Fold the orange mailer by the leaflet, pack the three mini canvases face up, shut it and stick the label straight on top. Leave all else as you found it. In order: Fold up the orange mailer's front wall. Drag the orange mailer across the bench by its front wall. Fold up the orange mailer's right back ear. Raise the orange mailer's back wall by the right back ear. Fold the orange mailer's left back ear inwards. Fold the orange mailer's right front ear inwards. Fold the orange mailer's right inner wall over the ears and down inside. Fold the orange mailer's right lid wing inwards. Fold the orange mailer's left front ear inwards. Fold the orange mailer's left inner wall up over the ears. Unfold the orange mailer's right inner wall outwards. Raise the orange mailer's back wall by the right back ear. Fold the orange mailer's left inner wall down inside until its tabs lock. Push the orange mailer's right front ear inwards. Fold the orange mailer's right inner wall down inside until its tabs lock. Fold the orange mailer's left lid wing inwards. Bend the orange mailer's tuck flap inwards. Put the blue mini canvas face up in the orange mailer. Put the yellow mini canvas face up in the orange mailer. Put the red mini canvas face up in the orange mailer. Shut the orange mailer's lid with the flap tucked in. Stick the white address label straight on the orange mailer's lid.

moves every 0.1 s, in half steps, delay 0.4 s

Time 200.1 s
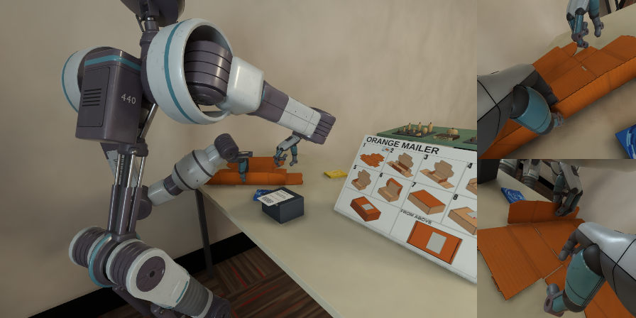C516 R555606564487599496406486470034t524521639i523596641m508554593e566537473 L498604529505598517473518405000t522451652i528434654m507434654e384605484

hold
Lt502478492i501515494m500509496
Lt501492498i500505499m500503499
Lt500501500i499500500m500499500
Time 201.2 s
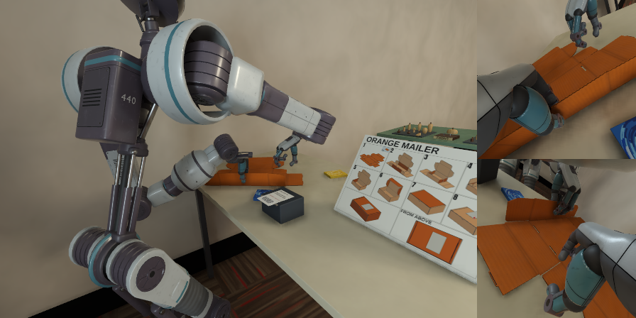C516 R555606564487599496406486470034t524521639i523596641m508554593e566537472 L498604528505598517473518405001t522454653i528432654m506433655e383605484

Lt500510501i501490501m500490500
hold
Lm499497500
hold
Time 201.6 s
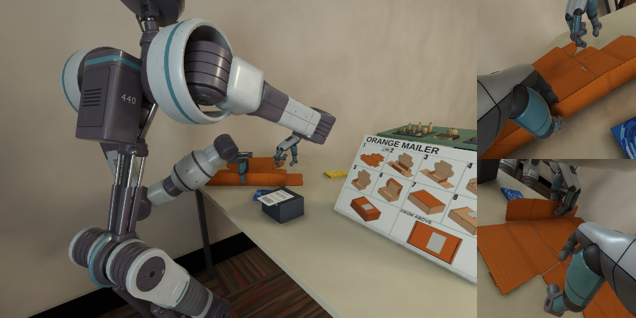C516 R555606564487599496406486470034t524521639i523596641m508554593e566537472 L497604528505598517473518405015t522460653i529425654m506424654e383605484

L500496500
L499480496
L498458494
L498434489e535498513
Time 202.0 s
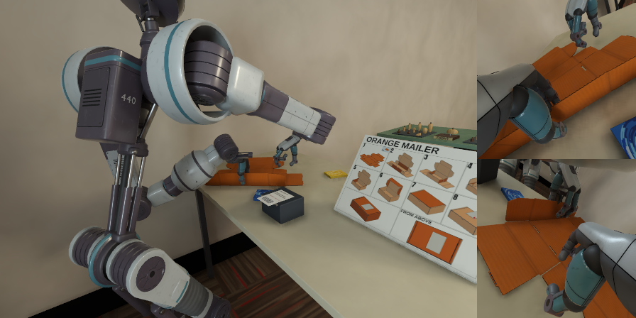C516 R555606564487599496406486470034t524521639i523596641m508554593e566537472 L497604528505598517473518405035t521470653i529415655m506414654e383605484

L498422494500502500500i500499500e541496523
L498428518499516503500t500504500i500495500m500496500e527490545
L497444550496532505500t500507500i500492500m500492500e502480568
L495464577494548506500t500510500i500489500m500490500e470470589
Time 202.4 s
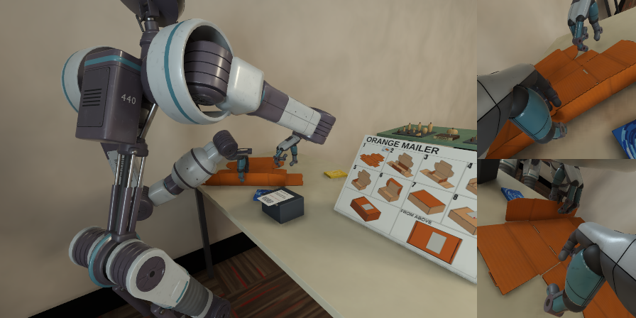C516 R555606564487599496406486470034t524521639i523596641m508554593e566537472 L497598527505598517473518405035t521470653i529415655m505414654e385605484

L495482587493562507500t500511500i500489500m500489500e445462598
L492504589493568507500t500512500i500489500m500489500e425456597
L490520588493568507500t500512500i500489500m500489500e416450591
L489534581492568505500t500512500i500489500m500489500
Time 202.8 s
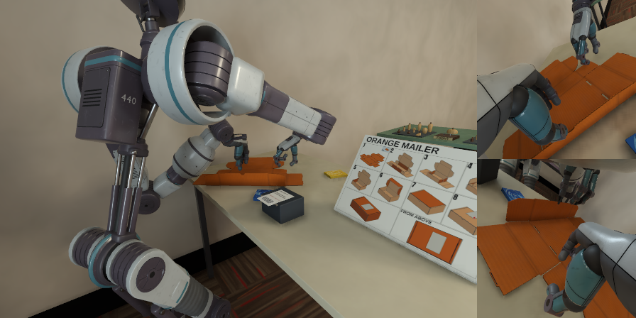C516 R555605563487599496406486470034t524521639i523596641m508554593e566537472 L497585532505599515459516410045t521475653i529409655m505409654e390603492

L491546573492568505500t500511500i500489500m500489500
L492564550491568504500t500511500i500489500m500489500
L498578525492568503500t500511500i500489500m500489500
L498578508492566503500t500511500i500490500m500490500
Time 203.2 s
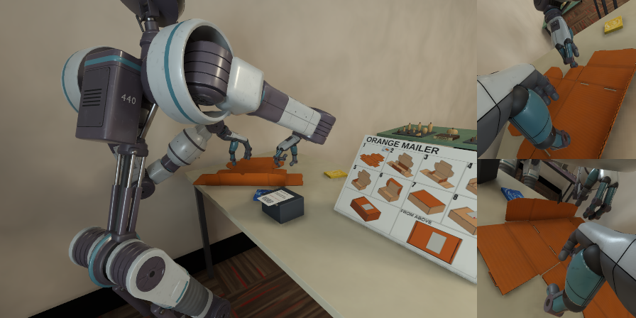C516 R555605564487599496406486470034t524521639i523596641m508554593e566537472 L495586550503600509422508439074t521489654i529395655m505395654e377594512

L499568503493560504500
L499552503495538503500
L500538500496514501500
L500522500
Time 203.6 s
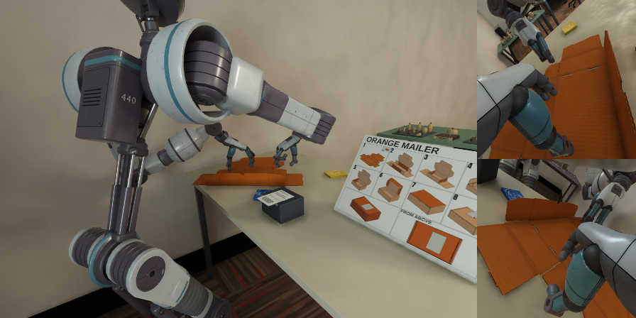C516 R555606564487599496406486470034t524521639i523596641m508554593e566537472 L494600558501600503402502483102t521503654i529380655m505381655e365584525

hold
hold
Lm501499500
hold
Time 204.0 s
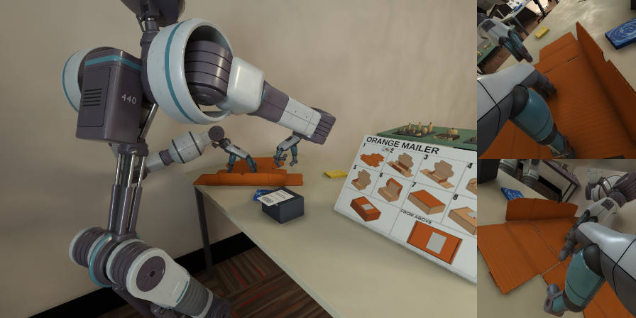C516 R555606564487599496406486470034t524521639i523596641m508554593e566537472 L494609558500600500400500505112t521508653i530376655m505377654e364581530

L499510498
L499514498
L499520498m500498501
L499524498
